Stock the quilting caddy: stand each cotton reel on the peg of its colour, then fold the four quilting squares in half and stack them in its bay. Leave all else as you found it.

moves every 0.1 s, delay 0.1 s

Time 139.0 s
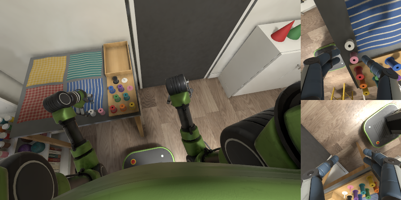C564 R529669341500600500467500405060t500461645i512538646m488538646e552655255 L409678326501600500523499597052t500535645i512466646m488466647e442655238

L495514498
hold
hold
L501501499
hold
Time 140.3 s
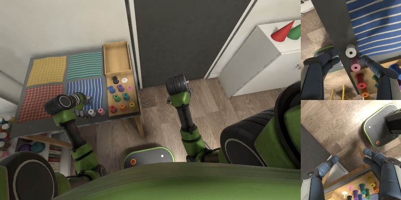C564 R529669341500600500467500405060t500461645i512538646m488538646e552655255 L407684326500600500523500597052t500535645i512466646m488466647e443655237

L501521500
L501522500
L501520499
L501515499
hold
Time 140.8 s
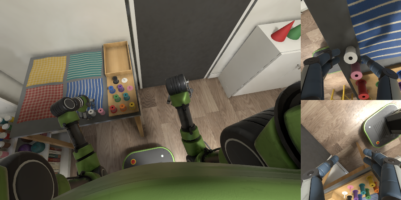C564 R529669341500600500467500405060t500461645i512538646m488538646e552655255 L407692326501600499523501597052t500535645i512466646m488466647e443655235

hold
Lt500496500i500504500m500504500
Lt500495500i500505500m500505500
Lm500505500
Lt500495500i500505500m500505500
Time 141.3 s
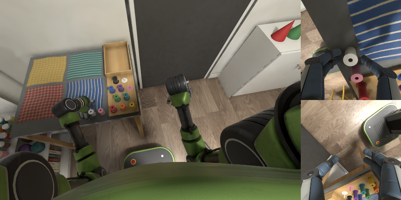C564 R529669341500600500467500405060t500461645i512538646m488538646e552655255 L407694326501600499523500597046t500532645i512469646m488469647e444655235

Lt500495500i500505500m500505500
Lm500505500
Lt500495500i500504500m500505500
Lt500496500i500504500m500505500
Lt500496500i500504500m500505500
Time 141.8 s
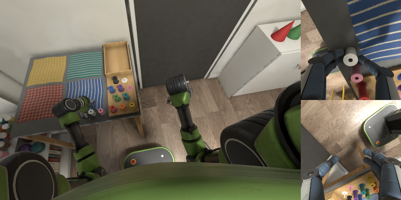C564 R529669341500600500467500405060t500461645i512538646m488538646e552655255 L407694326501600499523500597033t500525645i512475646m488476647e444655235

Lt500496500i500504500m500505500
Lt500496500i500504500m500505500
Lt500496500i500504500m500505500
Lt500499500i500501500m500501500
Lt500493497i500505498m500506497
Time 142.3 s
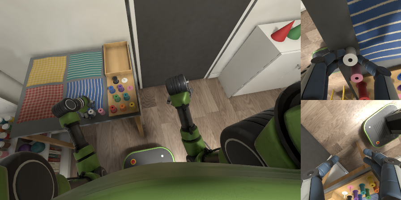C564 R529669341500600500467500405060t500461645i512538646m488538646e552655255 L407694326501600499523500597025t500522646i512479647m488481647e444655235

Lt500485494i500511496m500511495
Lt500481492i500514495m500515494
Li500514495m500514495
hold
hold
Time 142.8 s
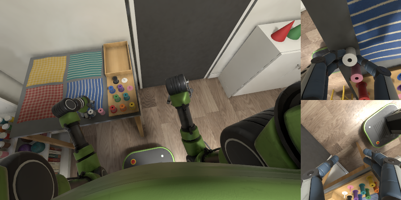C564 R529669341500600500467500405060t500461645i512538646m488538646e552655255 L407694326501600499523500597021t500519644i512480646m488482646e444655235

L500492499i500515495
L500483499
L499470499501500501500
L500461500
L505455507500501501500
L513455517500502501500
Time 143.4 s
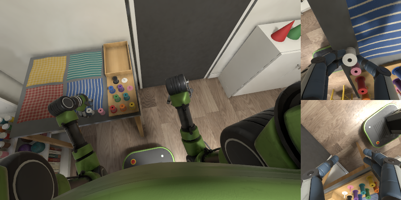C564 R529669341500600500467500405060t500461645i512538646m488538646e552655255 L407686326500600500523500597021t500519644i512480646m488482646e443655236

L523467530500504500500
L531481541500505500500
L537493549500506500500
L539497552500506500500
L540499553500506500500
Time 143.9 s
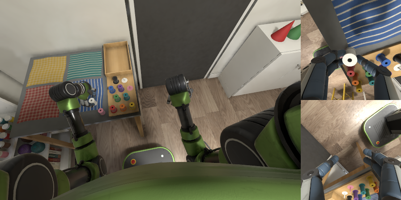C564 R529669341500600500467500405060t500461645i512538646m488538646e552655255 L416674338499600500527500596021t500519644i512480646m488482646e438655248

L540499553501506499500
L540499553501506499500
L540499552501506499500
L539499553501506500500
L539499553501506500500
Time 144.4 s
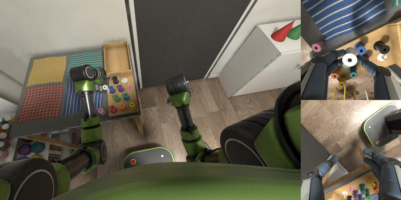C564 R529669341500600500467500405060t500461645i512538646m488538646e552655255 L431674360500600500535501593021t500519644i512480646m488482646e438651265

L539498553501506500500
L539499551501506500500
L536502546501506500500
L530506539501505500500
L520512526
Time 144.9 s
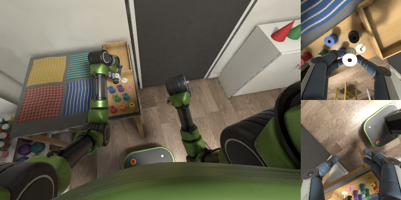C564 R529669341500600500467500405060t500461645i512538646m488538646e552655254 L447675381499600500543501590021t500519644i512480646m488482646e441644283

L511515514
L504513504
hold
hold
hold
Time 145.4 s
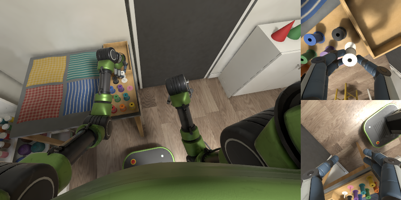C564 R529669341500600500467500405060t500461645i512538646m488538646e552655254 L452680388499600500546500589021t500519644i512480646m488482646e443641288

hold
Lt500484494
hold
L499499499
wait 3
L500500499
L500502499499500499500
L500504499
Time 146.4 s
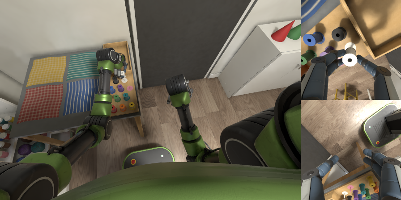C564 R529669341500600500467500405060t500461645i512538646m488538646e552655254 L452680388499600501546500589021t500519644i512480646m488482646e443641287

L500505499
L500506499
L500507498
L500507498
L500507499
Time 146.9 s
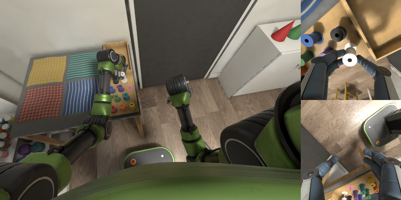C564 R529669341500600500467500405060t500461645i512538646m488538646e552655254 L452682388500600499546500589021t500519644i512480646m488482646e442641287

L500507499
L500507499
L500507499
L500507499
L500507499
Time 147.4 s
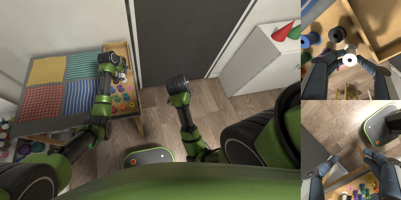C564 R529669341500600500467500405060t500461645i512538646m488538646e552655254 L452686388500600500546500589021t500519644i512480646m488482646e442641287

L500507499
L500507499
L500507499
L500507499i500516494
L500506499
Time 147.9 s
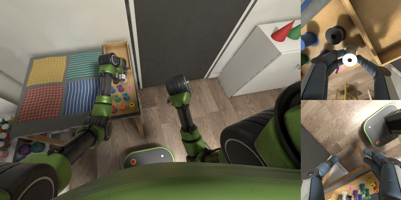C564 R529669341500600500467500405060t500461645i512538646m488538646e552655254 L452689388500600500546500589021t500519644i512480646m488482646e442641287

L500506499
L500505499
L500504499
L500504499
L500499499
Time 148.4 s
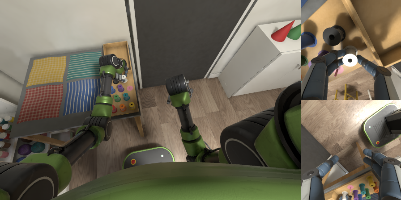C564 R529669341500600500467500405060t500461645i512538646m488538646e552655254 L452691388500600500546500589021t500520644i512480646m488482646e442642287

hold
hold
hold
hold
hold
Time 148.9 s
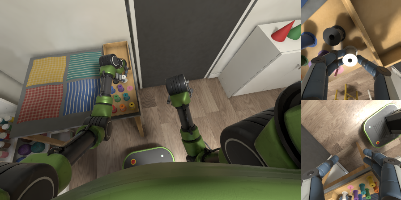C564 R529669341500600500467500405060t500461645i512538646m488538646e552655254 L452691388500600499546500589021t500520644i512480646m488482646e442641287

Lt500488496i500512496m500510497
Lt500496499i500504499m500504499
Lt500501500i500499500m500499500
Lt500502500i500498500m500498500
Lt500503500i500497500m500497500
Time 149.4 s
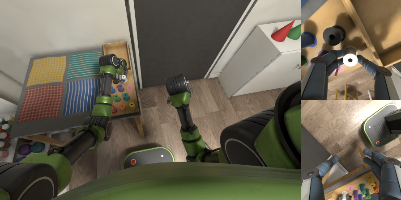C564 R529669341500600500467500405060t500461645i512538646m488538646e552655254 L452690388500600500546500589024t500521645i512479646m488481646e442642287

Lt500504500i500496500m500496500
Lt500510500i500490500m500488500
Li500492500m500490500
hold
hold
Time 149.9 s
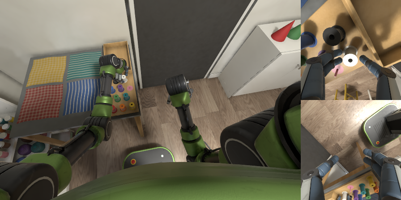C564 R529669341500600500467500405060t500461645i512538646m488538646e552655254 L452691388500600500546500589044t500531645i512470646m488471646e442642287

Lt500501501i500499501
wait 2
L500492499
L500484499
L499471498
L498462496t500503500i500497500m500496501
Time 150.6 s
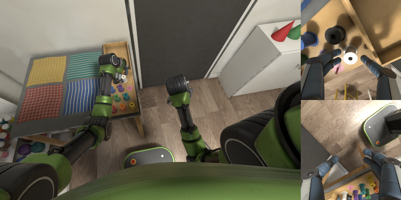C564 R529669341500600500467500405060t500461645i512538646m488538646e552655254 L452688388500600500546500589047t500533646i512469647m488469646e442641287

L492461484500499500500
L485467469500497500500m500497500
L477480454500496500500
L473489446500496500500
L471496442500496500500
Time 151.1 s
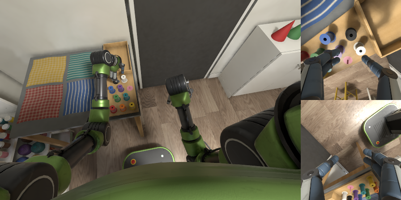C564 R529669341500600500467500405060t500461645i512538646m488538646e552655254 L447675378500600500543500590052t500535646i512466647m488466647e441644281

L470499442499495500500
L470500441499495500500
L471501441499495500500
L471501441500495500500
L471500441500495501500
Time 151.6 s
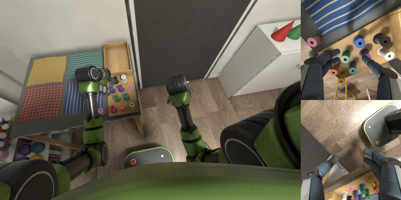C564 R529669341500600500467500405060t500461645i512538646m488538646e552655254 L435675355501600500537499593053t500536646i512466647m488466646e439652262

L471500441499495501500
L471501442499495501500
L475507449499496500500
L479514458500497500500
L487519473
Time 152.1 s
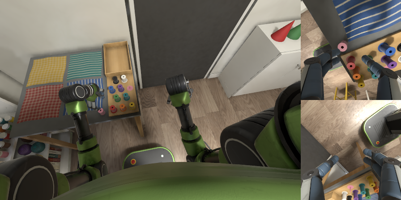C564 R529669341500600500467500405060t500461645i512538646m488538646e552655255 L424676333500600500531500595053t500536646i512466647m488466646e441655242

L493520485
L498515494
hold
hold
hold
